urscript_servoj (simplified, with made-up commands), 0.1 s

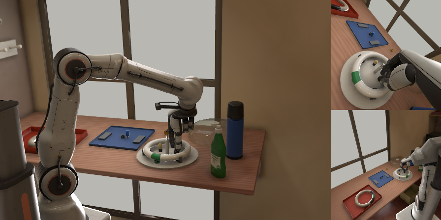R joints 40 8 106 20 75 -115, 522 -206 823, -1 1 -100, 80 60 0, 9, tips 20 51 177, 35 82 179, 8 80 178, -14 61 79, -32 60 72. Torso joints 278. Base. Camera -749 -806 1433, 85 43 -31, 44 -90 -3
servoj([0.6913, 0.1367, 1.8471, 0.3455, 1.3117, -2.0126])
rq_move(238)
set_thumb([0.020, 0.051, 0.177])
set_index([0.035, 0.082, 0.179])
set_middle([0.008, 0.080, 0.178])
set_ring([-0.014, 0.061, 0.079])
set_little([-0.032, 0.060, 0.072])
set_torso([0.278])
set_base([0.000, 0.000, 0.0000])

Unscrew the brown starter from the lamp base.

servoj([0.6768, 0.0582, 1.9413, 0.4077, 1.1281, -1.7752])
rq_move(232)
set_thumb([0.020, 0.049, 0.176])
set_index([0.035, 0.084, 0.178])
set_middle([0.008, 0.082, 0.177])
